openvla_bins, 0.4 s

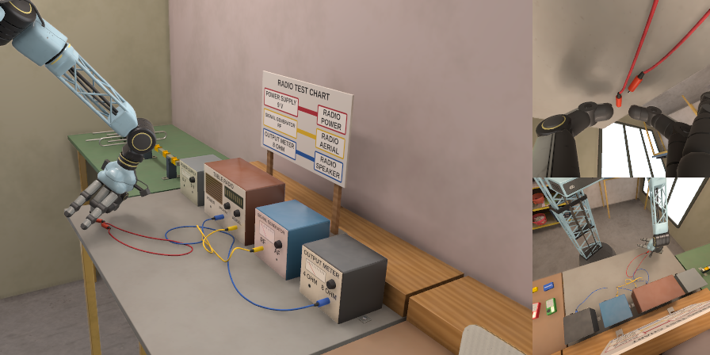R -494 106 1572, -49 81 31, -32 16 -93, 22, tips 0 -24 158, 30 125 157, 0 22 160, -30 125 157. Camera 680, 3 -94 -34

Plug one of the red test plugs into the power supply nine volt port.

125 140 133 128 123 126 37 128 128 128 128 128 128 128 128 128 128 128 128
